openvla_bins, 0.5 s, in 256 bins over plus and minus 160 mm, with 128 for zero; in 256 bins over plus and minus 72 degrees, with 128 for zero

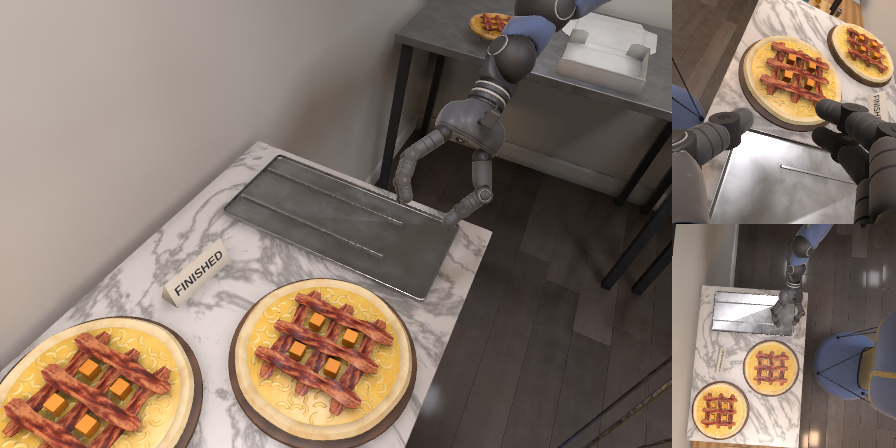R 149 -32 761, -48 88 1, -88 -48 -2, 59, tips 0 -41 177, 15 40 178, -15 40 178. Base. Camera 702, 6 -69 -72

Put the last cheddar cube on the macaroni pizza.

done
